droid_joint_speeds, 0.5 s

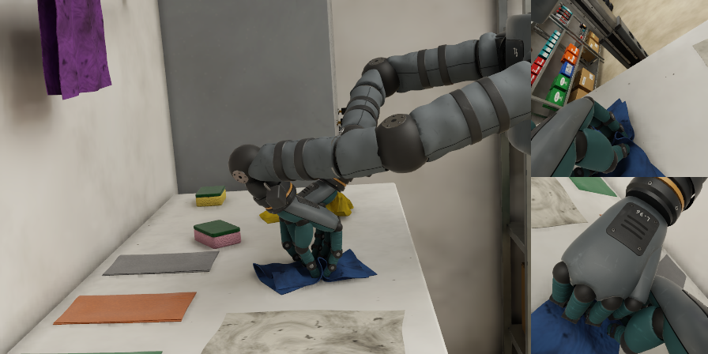R joints 84 22 -110 99 41 -54 78, 475 14 15, 1 1 -100, 93 36 2, 0, tips 16 32 124, 21 48 125, 3 46 125, -13 47 122, -27 49 109. L joints 69 12 -70 42 96 -106 -132, 445 80 15, 1 -10 -99, 94 33 -2, 0, tips 14 -38 124, 20 -53 123, 4 -50 126, -13 -48 122, -27 -49 109. Torso joints 775. Camera 380 1201 401, 13 -97 -19, -99 -11 -8

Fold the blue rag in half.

[0.14, 0.10, 0.10, 0.17, 0.13, -0.06, -0.05, 1.00, 0.000, 0.002, 0.000, 0.000, 0.000, 0.000, 0.000, 0.000, 0.000, 0.000, 0.000, 0.000, 0.000, 0.000, 0.000, 0.07, 0.15, 0.09, 0.39, 0.05, -0.08, 0.27, 1.00, 0.000, 0.000, 0.000, 0.000, 0.000, 0.000, 0.000, 0.000, 0.000, 0.000, 0.000, 0.000, 0.000, 0.000, 0.000, 0.001]
